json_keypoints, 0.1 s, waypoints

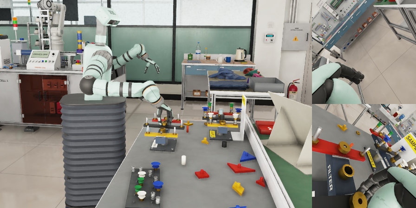R 342 -546 917, -1 0 -100, 91 41 -1, 22, tips 14 20 104, 20 56 105, 5 54 105. L 399 411 1039, 0 0 -100, -98 17 0, 81, tips 13 10 103, 18 -89 104, 3 -90 105. Base. Camera 79 -2085 1382, 14 96 -23, 99 -14 1
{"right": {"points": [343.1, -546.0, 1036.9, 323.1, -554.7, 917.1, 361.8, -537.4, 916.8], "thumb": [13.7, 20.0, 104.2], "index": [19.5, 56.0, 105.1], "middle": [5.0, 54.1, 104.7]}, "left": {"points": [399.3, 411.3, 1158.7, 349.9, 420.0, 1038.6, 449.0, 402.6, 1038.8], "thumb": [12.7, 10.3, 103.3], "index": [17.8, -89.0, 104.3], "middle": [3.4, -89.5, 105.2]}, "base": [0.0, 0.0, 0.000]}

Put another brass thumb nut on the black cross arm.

{"right": {"points": [344.1, -546.3, 1037.5, 330.2, -552.0, 917.6, 356.0, -540.4, 917.4], "thumb": [14.0, 35.7, 100.0], "index": [19.0, 49.4, 103.0], "middle": [4.6, 48.1, 101.8]}, "left": {"points": [400.9, 411.3, 1158.6, 350.7, 419.5, 1038.8, 449.8, 402.1, 1038.4]}, "base": [0.0, -0.1, 0.000]}
